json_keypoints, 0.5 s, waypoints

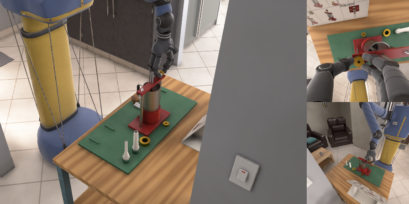R 858 -124 1139, 1 -1 -100, -21 -98 1, 20, tips 0 -21 176, 15 21 177, -15 21 177. Base. Camera 1561 -1262 2030, -42 65 -63, 82 57 5
{"arm": {"points": [856.6, -123.2, 1259.3, 861.7, -104.9, 1139.2, 853.5, -143.6, 1139.4], "thumb": [0.0, -21.3, 175.8], "index": [15.2, 20.9, 177.1], "middle": [-15.2, 20.6, 177.1]}, "base": [0.0, 0.0, 0.000]}

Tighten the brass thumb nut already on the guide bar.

{"arm": {"points": [861.2, -124.5, 1259.1, 871.2, -122.2, 1138.9, 848.0, -129.7, 1139.3], "thumb": [0.0, -11.4, 172.3], "index": [15.2, 13.7, 175.5], "middle": [-15.2, 13.4, 175.7]}, "base": [0.0, -0.1, -0.001]}
